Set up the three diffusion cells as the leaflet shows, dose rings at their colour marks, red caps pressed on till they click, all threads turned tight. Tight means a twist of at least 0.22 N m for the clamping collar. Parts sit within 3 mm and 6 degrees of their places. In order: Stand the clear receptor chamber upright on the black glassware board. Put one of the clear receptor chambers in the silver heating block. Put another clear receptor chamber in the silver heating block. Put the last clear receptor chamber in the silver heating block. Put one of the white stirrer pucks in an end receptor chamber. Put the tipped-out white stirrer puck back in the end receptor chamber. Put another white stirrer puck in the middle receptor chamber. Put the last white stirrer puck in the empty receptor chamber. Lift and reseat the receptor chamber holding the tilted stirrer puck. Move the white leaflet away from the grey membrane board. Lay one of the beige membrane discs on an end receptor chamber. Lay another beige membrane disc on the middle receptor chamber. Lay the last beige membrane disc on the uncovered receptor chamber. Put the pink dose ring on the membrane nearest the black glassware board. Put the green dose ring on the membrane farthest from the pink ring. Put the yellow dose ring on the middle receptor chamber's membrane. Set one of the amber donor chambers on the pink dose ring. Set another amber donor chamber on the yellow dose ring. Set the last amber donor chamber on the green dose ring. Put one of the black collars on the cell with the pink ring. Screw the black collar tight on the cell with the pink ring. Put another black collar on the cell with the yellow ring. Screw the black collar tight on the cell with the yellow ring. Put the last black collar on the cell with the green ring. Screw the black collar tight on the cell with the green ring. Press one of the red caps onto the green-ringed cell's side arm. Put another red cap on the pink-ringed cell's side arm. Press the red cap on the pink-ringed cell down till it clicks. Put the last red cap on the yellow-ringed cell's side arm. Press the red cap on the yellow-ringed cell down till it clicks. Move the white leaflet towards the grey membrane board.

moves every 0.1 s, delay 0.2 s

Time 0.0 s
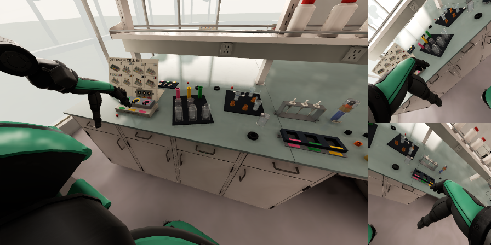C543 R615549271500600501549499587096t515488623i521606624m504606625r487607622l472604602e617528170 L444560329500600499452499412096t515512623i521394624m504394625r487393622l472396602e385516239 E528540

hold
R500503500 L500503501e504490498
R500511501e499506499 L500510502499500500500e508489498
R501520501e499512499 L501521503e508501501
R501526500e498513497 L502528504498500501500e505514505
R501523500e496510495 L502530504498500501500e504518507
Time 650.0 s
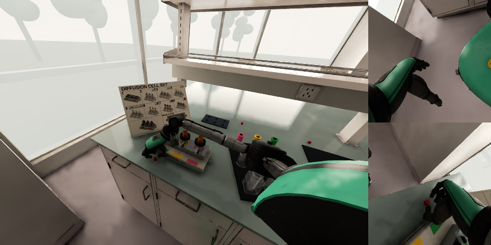C533 R475617352500600500401500488013t517527606i518567608m506543574r490540566l479539560e570571316 L424727204493598481546486412096t515512623i521394624m504394625r487393622l472396602e461601164 E468528

hold
hold
hold
Rt500505500i500495500
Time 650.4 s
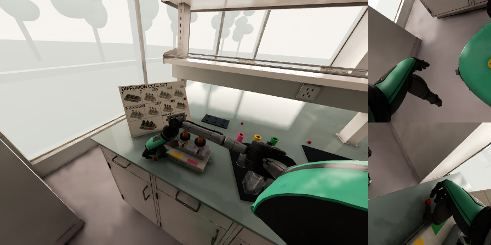C533 R475618353500600500401500488013t517527606i518567608m506543574r490540566l479539560e570571316 L424727204493598481546486412096t515512623i521394624m504394625r487393622l472396602e462601164 E468528

hold
Ri500495500
Ri501495500
Rt501501500i501495500
Rt501502500i501494500
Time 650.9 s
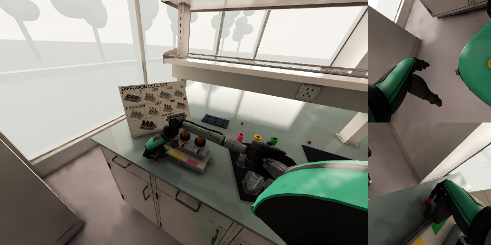C533 R475618353500600500401500488005t517532606i518561608m506543574r490540566l479539560e570571316 L424727204493598481546486412096t515512623i521394624m504394625r487393622l472396602e462601164 E468528

Rt500503500i500494500
Rt500500499i500499499
R500500500t500503498i500497497m500500499r500500498l500500499
Ri501496497m500500497r500500497l500500497
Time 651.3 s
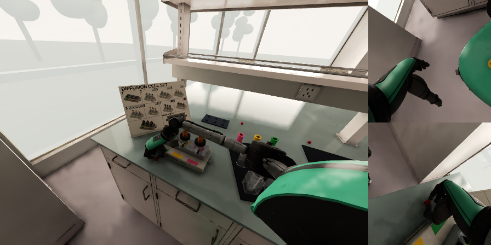C533 R475618353500600500401500488003t517532607i518557609m506543574r490540566l479539560e570571316 L424727204493598481546486412096t515512623i521394624m504394625r487393622l472396602e462601164 E468528

R500497500t500505498
R500491500t500504498m500500497r500500497l501500497
R501483501m500500497r500500497
R504475503500501500500m500500497r500500497l501501498
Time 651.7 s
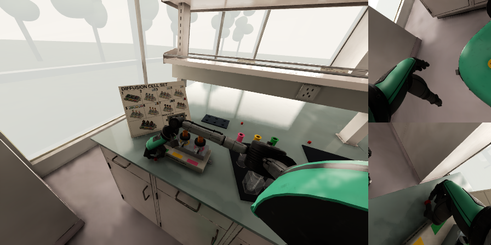C533 R475617353500600500401500488003t518533607i518558608m506543571r490540563l479539557e570571316 L424727204493598481546486412096t515512623i521394624m504394625r487393622l472396602e462601164 E468528

R509468507500502500500m500500497r500500497l500500498
R514461513500502500500
R517456518500503500500m500500497r499501498l500501498
R519456522500503500500
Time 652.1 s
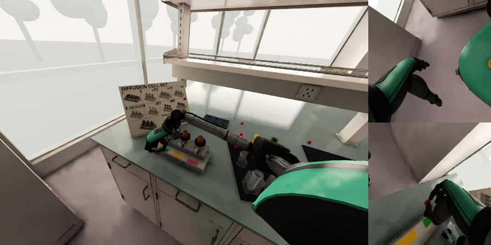C533 R478604356500600500401500490003t518533607i518558608m506543567r491540559l479539554e573566318 L424727204493598481546486412096t515512623i521394624m504394625r487393622l472396602e462601164 E468528

R517462522499503500500
R513472520499503500500m500501499r500501499l500501499
R509483515
R505491509500502500500
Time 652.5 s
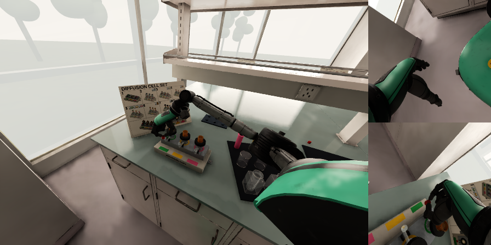C533 R485589363500600500400500494003t518533607i518558608m506544565r490541558l479541553e574561319 L424727204493598481546486412096t515512623i521394624m504394625r487393622l472396602e461601164 E468528

R502496504
R501499502e502496501
hold
hold
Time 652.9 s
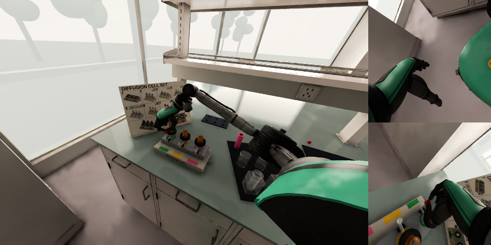C533 R487586366499600500400499496003t518533607i518558608m506544564r490542558l478542552e573559320 L424727204493598481546486412096t515512623i521394624m504394625r487393622l472396602e461601164 E468528

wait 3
R499503500
R498505500
R498506500500500499500
R499506501
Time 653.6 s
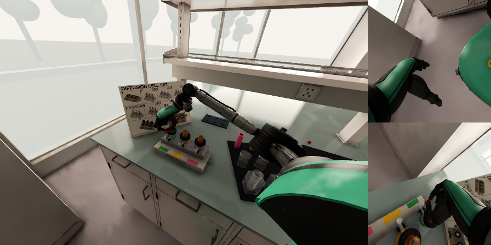C533 R487586367500600500400500496003t518533607i518558608m506544564r490542558l478542552e574558320 L424727204493598481546486412096t515512623i521394624m504394625r487393622l472396602e462601164 E468528

R499506501
R499505500
R499505500
R500506500
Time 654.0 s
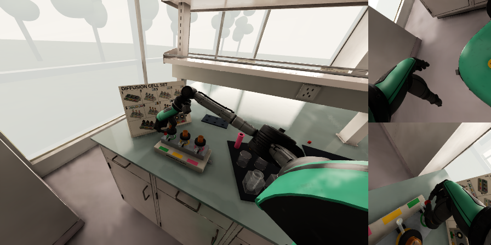C533 R486589367500600500400500496003t518533607i518558608m506544564r490542558l478542552e573559320 L424727204493598481546486412096t515512623i521394624m504394625r487393622l472396602e462601164 E468528

R500506500
R500506500
R500506500
R500505500
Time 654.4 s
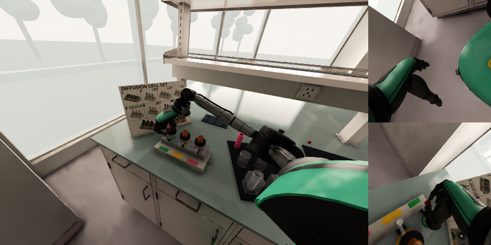C533 R486591367500600500400500496003t518533607i518558608m506544564r490542558l478542552e573560320 L424727204493598481546486412096t515512623i521394624m504394625r487393622l472396602e462601164 E468528

R500503500
R500502500
hold
hold
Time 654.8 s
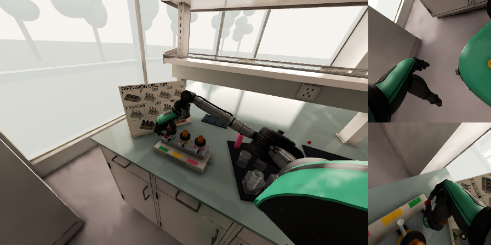C533 R486593367500600500400500496003t518533607i518558608m506544564r490542558l478542552e573561320 L424727204493598481546486412096t515512623i521394624m504394625r487393622l472396602e462601164 E468528

hold
R500500500499500500500
R500502500
R500504499
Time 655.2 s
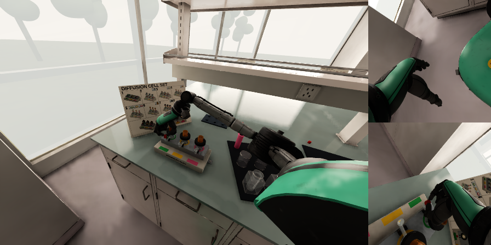C533 R486594367500600499400500496003t518533607i518558608m506544564r490542558l478542552e573561320 L424727204493598481546486412096t515512623i521394624m504394625r487393622l472396602e462601164 E468528

R500505499
R500505499
R500506500
R501506500
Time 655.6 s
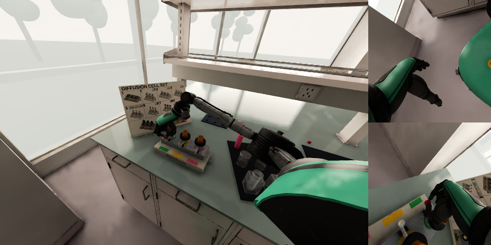C533 R486594367500600499400500496003t518533606i518558608m506544564r490542558l478542552e573561320 L424727205493598481546486412096t515512623i521394624m504394625r487393622l472396602e462601165 E468528

R501506501
R501506501
hold
hold
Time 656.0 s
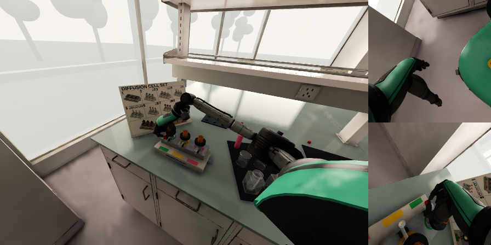C533 R485595366500600499400500496003t518533606i518558608m506544564r490542558l478542552e573562320 L424727205493598481546486412096t515512623i521394624m504394625r487393622l472396602e462601165 E468528

R500500501500500500500
hold
R500501501
hold
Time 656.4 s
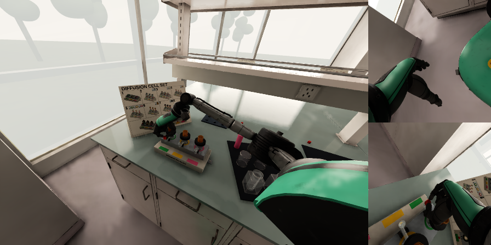C533 R485595366500600499400500496003t518533606i518558608m506544564r490542558l478542552e573562319 L424727204493598481546486412096t515512623i521394624m504394625r487393622l472396602e462601164 E468528

R500500500
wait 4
Rt500502499i501497499
Rt500501500i500499500
Rt500499500i500501500
Rt500498500i500502500
Rt500497500i500503500
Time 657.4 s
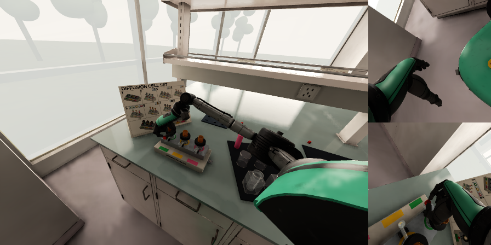C533 R485595366500600499400500496003t518533607i519558609m506544564r490542558l478542552e573562319 L424727204493598481546486412096t515512623i521394624m504394625r487393622l472396602e462601164 E468528

Rt500497500i499503500
Rt500495500i499506500m500499503r500500502l500499502
Ri499505499m500500506r500498503l500498503
Rm500500506r500499506l500499502
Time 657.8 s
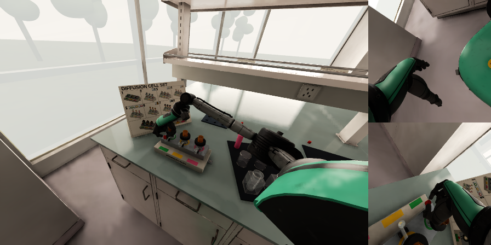C533 R485595366500600499400500496007t518530607i518561609m506544564r490542558l478542552e573562319 L424727204493598481546486412096t515512623i521394624m504394625r487393622l472396602e462601164 E468528

Rt499500500m500500506l501498503
R500498500t500502500r500500504l501498503
R501494500499500499500t500502500m500500503l501499503
R502489500r500500502
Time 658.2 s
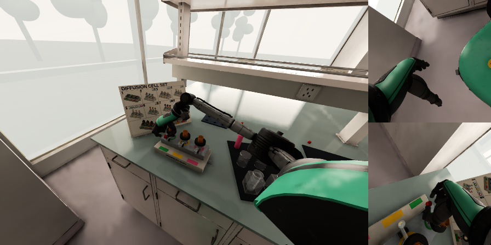C533 R485595366500600499400500496013t518526607i517566608m506544571r490540563l478539555e573562319 L424727204493598481546486412096t515512623i521394624m504394625r487393622l472396602e462601164 E468528

R501485500l500500501
R500484500500502500500l500500501
R500488501500507500500
R501492501500512500500l500501501
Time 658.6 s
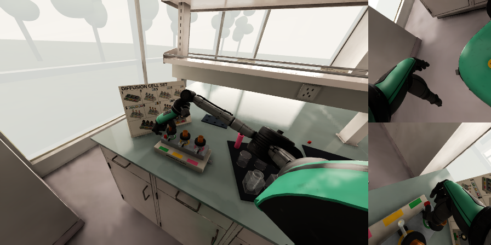C533 R486590366501600498400501496011t518528607i517566608m506544574r490540566l479538558e572560320 L424727204493598481546486412096t515512623i521394624m504394625r487393622l472396602e462601164 E468528

R503491502499516500500
R505488503499519500500
R506485504499520500500
R507483505499520500500
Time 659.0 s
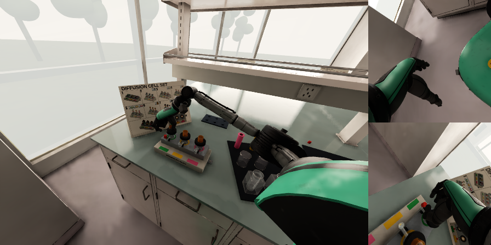C533 R486586367500600497401501515011t518529607i517566608m506544574r490540566l479539559e576558319 L424727204493598481546486412096t515512623i521394624m504394625r487393622l472396602e462601164 E468528

R509481506499520501500
R511480507499519501500
R512479508499519500500
R513478509499520500500
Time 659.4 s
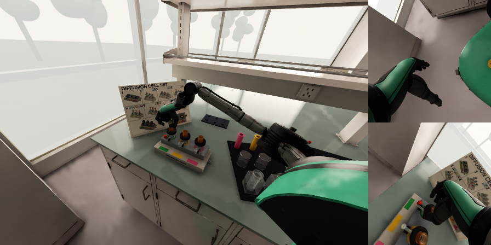C533 R490579369499600496409500542011t518529607i517566608m506544574r490540566l479539559e580555319 L424727204493598481546486412096t515512623i521394624m504394625r487393622l472396602e462601164 E468528

R515479509499520500500
R517479510499520500500
R519479510499519501500
R521480510499519501500
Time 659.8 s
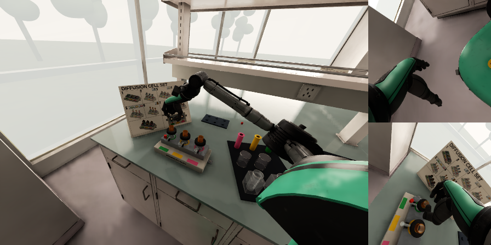C533 R495571372497600495423501564011t518529607i517566608m506544574r490540566l479539559e582553318 L424727204493598481546486412096t515512623i521394624m504394625r487393622l472396602e462601164 E468528

R521481510499520500500
R522482511499520500500
R523484511500520501500
R525486511500520501500e510490496
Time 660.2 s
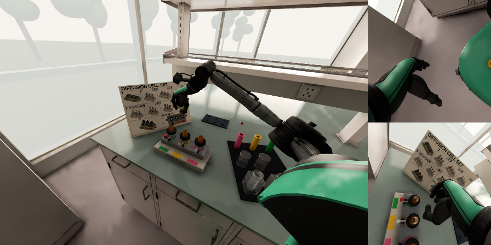C533 R503563376494600495444501583011t518529607i517566608m506544574r490540566l479539559e585549318 L424727204493598481546486412096t515512623i521394624m504394625r487393622l472396602e462601164 E468528

R527486510500519500500
R528488510499519500500
R528491510500520501500
R529493510500520501500
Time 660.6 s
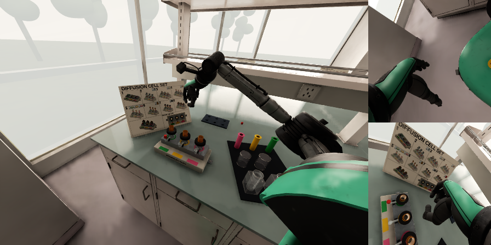C533 R515556381492600497472501596011t518529607i517566608m506544574r490540566l479539559e589545316 L424727204493598481546486412096t515512623i521394624m504394625r487393622l472396602e462601164 E468528

R530495510500520500500
R531496510500520500500
R532498510500519501500
R532501509500519501500
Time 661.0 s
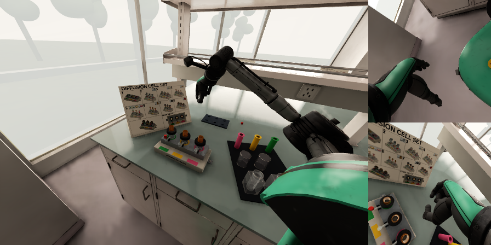C533 R527554385490599500501501600011t518529607i517566608m506544574r490540566l479539559e593543314 L424727204493598481546486412096t515512623i521394624m504394625r487393622l472396602e462601164 E468528

R533503508500520501500
R533505508501520501500
R534507508501520500500
R534509508500520500500
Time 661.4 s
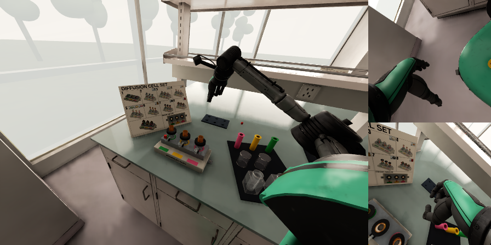C533 R540554389488599503529501596011t518529607i517566608m506544574r490540566l479539559e597542311 L424727204493598481546486412096t515512623i521394624m504394625r487393622l472396602e462601164 E468528

R533510507500520501500
R533512507501520501500
R534514506501520500500
R534516505501519500500
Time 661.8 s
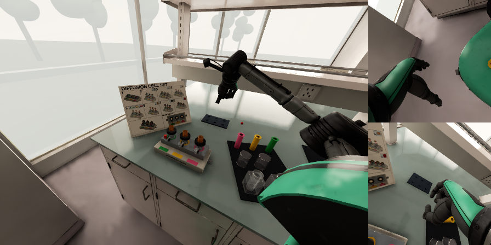C533 R552557392488599507552500585011t518529607i517566608m506544574r490540566l479539559e599541309 L424727204493598481546486412096t515512623i521394624m504394625r487393622l472396602e462601164 E468528

R533516505501519500500
R533517505501520500500
R531518505501520501500
R531519505501520501500
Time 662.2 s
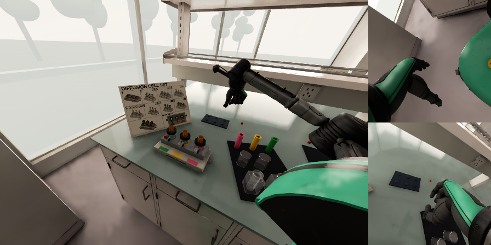C533 R568564395490599512576499565011t518529607i517566608m506544574r490540566l479539559e603540306 L424727204493598481546486412096t515512623i521394624m504394625r487393622l472396602e462601164 E468528

R530519504501520500500
R529519503501520500500
R527519503501520500500
R526518503501520500500
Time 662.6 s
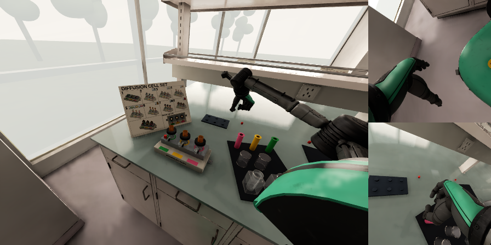C533 R580571396493598516590500544011t518529607i517566608m506544574r490540566l479539559e603541305 L424727204493598481546486412096t515512623i521394624m504394625r487393622l472396602e462601164 E468528

R524517504501520500500
R524515503501520499500e492505507
R521514503501519499500
R520511503502519499500
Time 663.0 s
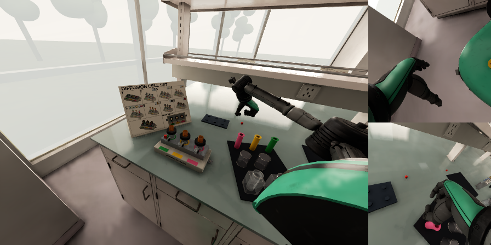C533 R591579398497598519599500516011t518529607i517566608m506544574r490540566l479539559e601544307 L424727204493598481546486412096t515512623i521394624m504394625r487393622l472396602e462601164 E468528

R517509503501520500500
R514506503501518500500
R509503502501514499500
R506501501501510499500
